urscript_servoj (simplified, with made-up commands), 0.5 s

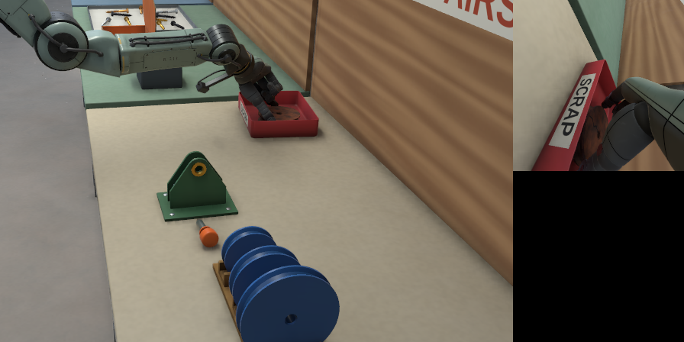R joints 26 34 57 27 -47 -88, 791 -289 30, 37 -48 -80, 79 61 0, 83, tips 20 -13 147, 20 125 148, 8 52 87, -14 49 77. Torso joints 747. Base. Camera -402 -1203 589, 70 56 -43, 64 -77 4
servoj([0.4611, 0.5947, 1.0021, 0.4694, -0.8267, -1.5283])
rq_move(72)
set_thumb([0.020, -0.013, 0.147])
set_index([0.020, 0.125, 0.148])
set_middle([0.008, 0.052, 0.087])
set_ring([-0.014, 0.049, 0.077])
set_torso([0.747])
set_base([0.000, 0.000, 0.0000])

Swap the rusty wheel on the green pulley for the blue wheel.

servoj([0.4572, 0.5968, 1.2633, 0.3869, -1.0650, -1.3895])
set_index([0.020, 0.125, 0.149])
set_middle([0.008, 0.053, 0.089])
set_ring([-0.014, 0.048, 0.079])
set_base([0.000, 0.000, 0.0005])
